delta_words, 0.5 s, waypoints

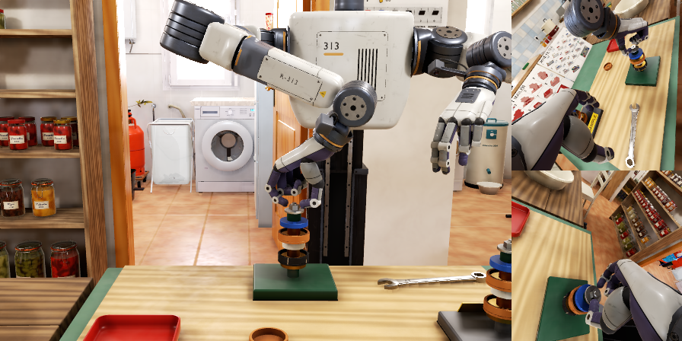R 72 262 940, 1 100 0, -89 1 46, 12, tips 17 28 107, 17 66 108, 6 43 72, -10 41 63, -22 40 56. L 362 177 958, 0 100 0, 69 0 72, 77, tips 15 -1 124, 24 -92 125, 6 -93 125, -10 -40 66, -22 -39 60. Base. Camera 423, 0 20 98, 100 0 0

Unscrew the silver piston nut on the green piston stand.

R right 2 down 1 near 3 cw 50 close 1t500501500i500500500m500501502r500499503l500500504 L right 0 open 1t500500500i500500500m500500500r500500500l500500500 B500500500
